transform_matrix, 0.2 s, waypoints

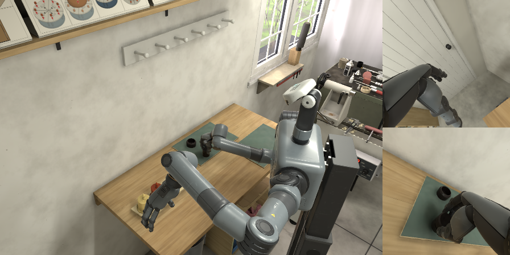R 473 -382 936, 0 0 -100, 65 -76 0, 34, tips 18 21 123, 26 72 125, 6 71 124, -14 43 57. L 509 340 1229, 0 -1 -100, -56 -83 1, 96, tips 17 13 122, 29 -106 123, 6 -107 125, -18 -107 121. Camera 237 1042 2169, 18 -78 -60, -97 -24 2
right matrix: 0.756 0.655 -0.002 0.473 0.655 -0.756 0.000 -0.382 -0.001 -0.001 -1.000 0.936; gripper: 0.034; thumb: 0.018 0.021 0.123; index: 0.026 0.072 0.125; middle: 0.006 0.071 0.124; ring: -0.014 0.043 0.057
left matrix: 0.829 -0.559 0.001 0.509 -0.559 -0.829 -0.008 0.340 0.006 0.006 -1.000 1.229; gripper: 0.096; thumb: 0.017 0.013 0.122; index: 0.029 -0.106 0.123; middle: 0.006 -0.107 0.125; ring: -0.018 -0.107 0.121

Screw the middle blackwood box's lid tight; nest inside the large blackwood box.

right matrix: 0.387 0.922 -0.002 0.471 0.922 -0.387 -0.001 -0.384 -0.002 -0.001 -1.000 0.937; gripper: 0.019; thumb: 0.023 0.057 0.110; index: 0.024 0.052 0.119; middle: 0.006 0.055 0.118
left matrix: 0.829 -0.560 0.003 0.507 -0.560 -0.829 -0.008 0.339 0.007 0.005 -1.000 1.230
